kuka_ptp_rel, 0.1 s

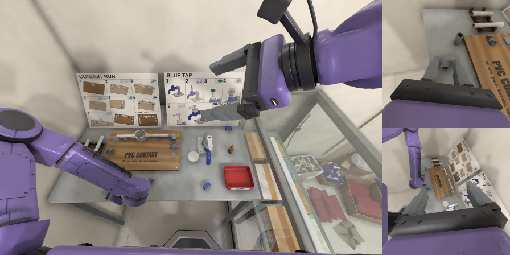R joints 143 61 83 128 111 59 -32, 371 -38 495, 37 73 -58, 91 -17 37, 94. L joints 105 35 27 133 15 118 140, 322 341 37, 23 75 -62, 96 -29 0, 37. Torso joints 828. Base. Camera 126 1 677, 64 2 -77, 2 -100 0

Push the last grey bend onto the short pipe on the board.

R: PTP_REL {A1 0.01, A2 0.12, A3 0.01, A4 0.06, A5 0.02, A6 0.03, A7 -0.05}
L: PTP_REL {A1 -0.87, A2 -0.11, A3 0.04, A4 -0.82, A5 -0.28, A6 -0.36, A7 0.22}
